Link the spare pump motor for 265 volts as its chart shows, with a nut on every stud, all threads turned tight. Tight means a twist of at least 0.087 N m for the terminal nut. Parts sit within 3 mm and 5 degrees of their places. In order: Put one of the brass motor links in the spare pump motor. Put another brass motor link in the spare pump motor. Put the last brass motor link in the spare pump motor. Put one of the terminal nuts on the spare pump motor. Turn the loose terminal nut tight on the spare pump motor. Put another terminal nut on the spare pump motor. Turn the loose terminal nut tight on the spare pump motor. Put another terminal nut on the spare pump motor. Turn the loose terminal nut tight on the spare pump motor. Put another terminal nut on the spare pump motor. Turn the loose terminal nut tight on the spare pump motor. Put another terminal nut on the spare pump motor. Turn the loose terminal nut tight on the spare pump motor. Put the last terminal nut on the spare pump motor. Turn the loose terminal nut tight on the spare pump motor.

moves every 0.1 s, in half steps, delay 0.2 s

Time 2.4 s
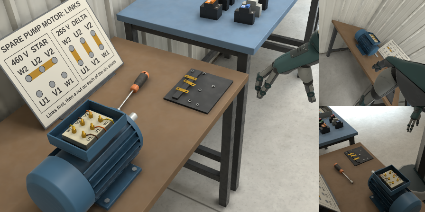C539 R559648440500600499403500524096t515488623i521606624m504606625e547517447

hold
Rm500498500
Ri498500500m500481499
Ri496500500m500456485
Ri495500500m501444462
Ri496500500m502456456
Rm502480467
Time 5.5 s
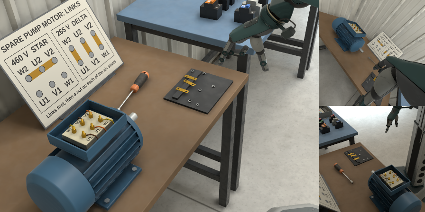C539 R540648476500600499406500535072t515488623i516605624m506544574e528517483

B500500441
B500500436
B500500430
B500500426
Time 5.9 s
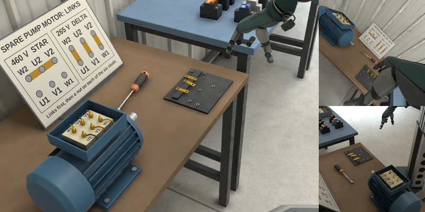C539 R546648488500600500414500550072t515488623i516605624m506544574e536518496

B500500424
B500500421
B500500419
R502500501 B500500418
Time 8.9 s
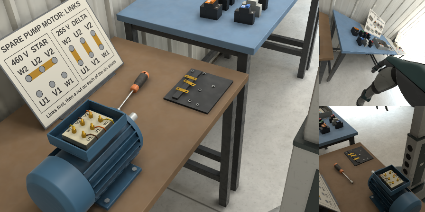C539 R615648525499600500496500600053t515499626i516589624m506544574e619517538

Rt500505493i500498493
Rt500510486
Rt501513489i500498499
Rt501513499i502491497m500500498
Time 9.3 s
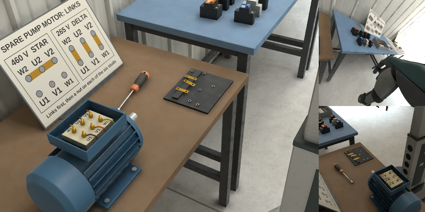C539 R615648525499600500496500600042t516505623i516579610m506544574e619518538

Rt500500499i500501500m500499500
R496500512500498500500t499499497i500500499m500499500
R490500533500496500500t499497492i499505501m500500501
R480500555500494500500
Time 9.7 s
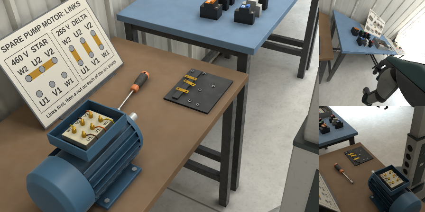C539 R615648525499600500496500600025t516518616i517573607m506544573e619518538

R469498572500490500500
R456498581500486500500
R441500582500484500500t500500499
R432500578500484500500
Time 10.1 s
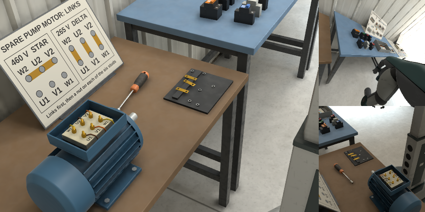C539 R611648536500600500491500600030t515515608i516578608m506544574e615512536

R424498572500482500500
R416498561500480500500
R410498551502480501500
R405498542502480501500
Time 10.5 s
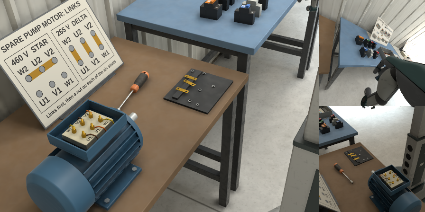C539 R597648553500600499479501598030t516516607i516578608m506544574e606507533

R401500533500480500500
R397500523500480500500
R394500510502478501500
R393500500502478501500
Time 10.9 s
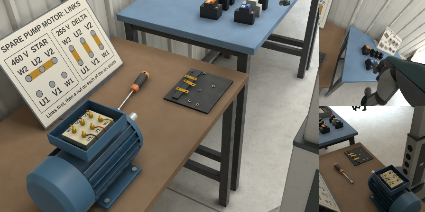C539 R577648563500600499464501593030t516516607i516578608m506544574e594508529

R393498491500478500500
R395498482500478500500
R398500472499480502500
R401500462499480502500
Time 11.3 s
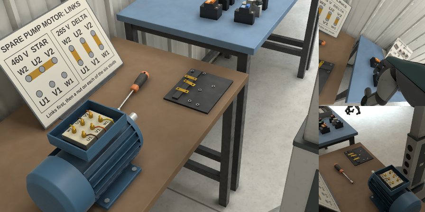C539 R555648564501600500449501586030t516516607i516578608m506544574e582509524

R404498455502478501500
R406498447502478501500
R409500439500478500500
R417500434500478500500
